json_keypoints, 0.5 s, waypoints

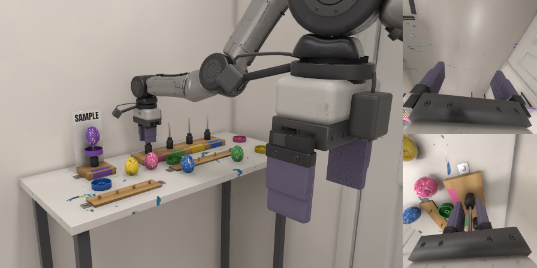R 308 -645 77, 0 0 -100, 22 -97 0, 25. L 423 254 262, 1 0 -100, -96 -29 -1, 94. Base. Camera 665 493 396, -43 -87 -25, -90 44 0
{"right": {"points": [307.5, -645.0, 197.0, 302.6, -623.2, 77.1, 312.6, -666.8, 77.0]}, "left": {"points": [421.5, 254.5, 381.8, 368.1, 237.2, 261.4, 477.1, 270.7, 262.2]}, "base": [0.0, 0.0, 0.000]}

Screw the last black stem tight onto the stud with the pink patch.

{"right": {"points": [307.4, -645.0, 195.8, 286.3, -637.1, 75.9, 328.3, -652.8, 75.8]}, "base": [0.1, -0.2, 0.000]}
